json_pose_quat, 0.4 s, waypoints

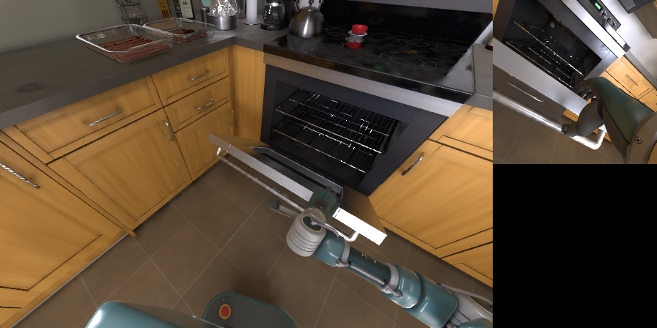R 478 -126 632, 40 -16 -90, 83 -35 44, 70, tips 15 4 124, 21 89 126, 4 89 125, -12 88 122, -27 89 109. Base. Head 16 49. Camera 127 19 1180, 63 18 -75, 27 -96 0
{"arm": {"position": [0.478, -0.126, 0.632], "rotation": [0.184, 0.813, 0.537, 0.127], "gripper": 0.070, "thumb": [0.015, 0.004, 0.124], "index": [0.021, 0.089, 0.126], "middle": [0.004, 0.089, 0.125], "ring": [-0.012, 0.088, 0.122], "little": [-0.027, 0.089, 0.109]}, "base": [0.000, 0.000, 0.000], "head": [0.277, 0.853]}

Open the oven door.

{"arm": {"position": [0.415, -0.099, 0.545], "rotation": [0.149, 0.822, 0.540, 0.104], "gripper": 0.054, "index": [0.021, 0.084, 0.126], "middle": [0.004, 0.084, 0.125], "ring": [-0.012, 0.087, 0.121], "little": [-0.027, 0.092, 0.109]}}
